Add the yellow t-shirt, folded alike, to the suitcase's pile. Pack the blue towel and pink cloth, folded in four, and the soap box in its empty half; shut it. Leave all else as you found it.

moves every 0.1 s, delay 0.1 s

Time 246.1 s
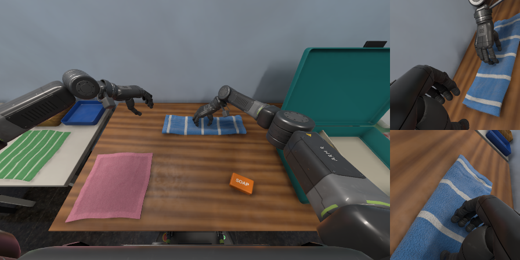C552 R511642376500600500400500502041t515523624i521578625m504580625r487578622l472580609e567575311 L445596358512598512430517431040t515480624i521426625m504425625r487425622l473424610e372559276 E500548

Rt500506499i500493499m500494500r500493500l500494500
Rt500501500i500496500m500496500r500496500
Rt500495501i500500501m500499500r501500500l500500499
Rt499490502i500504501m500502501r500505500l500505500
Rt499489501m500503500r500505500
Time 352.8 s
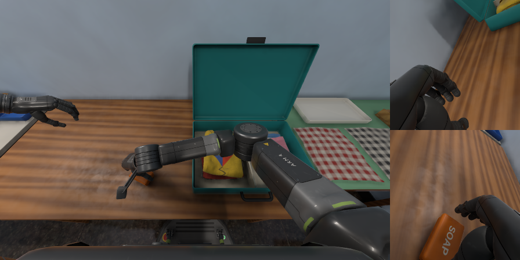C552 R440635302500600500409500542096t515488623i521604625m504606625r488607622l472603603e541586307 L373596341517598512421521443036t515479624i521428625m504428625r487427622l472426610e362553250 E500548

R501512499e499516492
R501511499e499515492
R501509499e499514491
R501507499e499514492
R501504499e499510494
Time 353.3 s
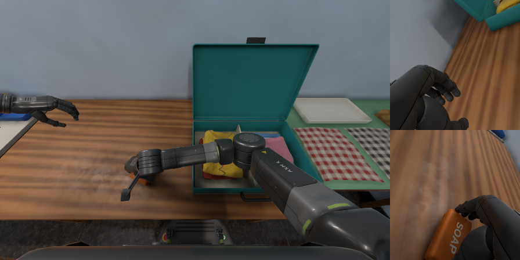C552 R440640301500600500409500542096t515488623i521605625m504606625r488607622l472603603e542593303 L373596341517598512421521443036t515479624i521428625m504428625r487427622l472426610e362553250 E500548

Ri500502499
R501500500
hold
Rt500502501i500499500m500499500r500495500l500499501
Rt500509502i500496501m500497500r500493500l500497502
Rt500517504i500494502m500496501
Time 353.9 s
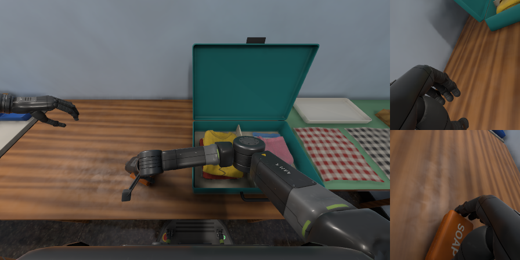C552 R440641302500600500409500542096t515488623i521602626m504606625r488604622l472602604e542595303 L373596341517598512421521443036t515479624i521428625m504428625r487427622l472426610e362553250 E500548

Rt501518504
Rt501512503i500498500m500499500
Rt501504502m500501500
Ri499494502
Rt500507501i499493502m500499500
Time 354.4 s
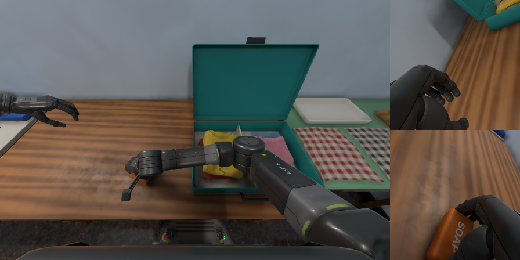C552 R440641302500600500409500542094t515493625i521602625m504603626r488600622l473599605e542594303 L373596341517598512421521443036t515479624i521428625m504428625r487427622l472426610e362553250 E500548

Rt500511502i500492502
Rt500512502i500491502m500498500
Rt500515503i500488502m500495500r500498500l499500500
Ri499488502m500495500r500495500l500498501
Ri499488502
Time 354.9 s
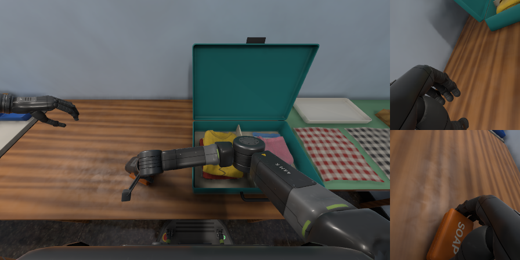C552 R440641302500600500409500542090t514494625i521600626m504599626r488600622l472598606e542594303 L373596341517598512421521443036t515479624i521428625m504428625r487427622l472426610e362553250 E500548

Rt502517503r500498500
hold
hold
Rr500497501
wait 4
R501493499
R501486499
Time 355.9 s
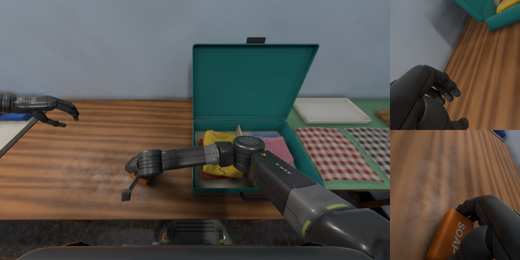C552 R441640301500600500409500542090t516494625i521599626m504599626r488599622l473597606e542594303 L373596341517598512421521443036t515479624i521428625m504428625r487427622l472426610e362553250 E500548

R502480500t500515502r500498500
R502477500
R503476501500501500500
R504476500
R505476501500502500500
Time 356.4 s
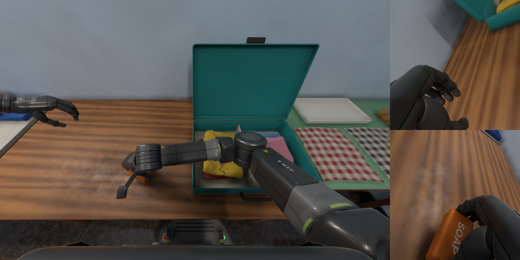C552 R441630302500600500410500543088t516496625i521599626m504599626r488598622l473597606e542590305 L373596341517598512421521443036t515479624i521428625m504428625r487427622l472426610e362553250 E500548

R506477501t499514502r500497500
R507478501500502500500e501482509
R508479502501502500500e503475512
R512479502500503500500e506477511
R515479503500503500500e509486507
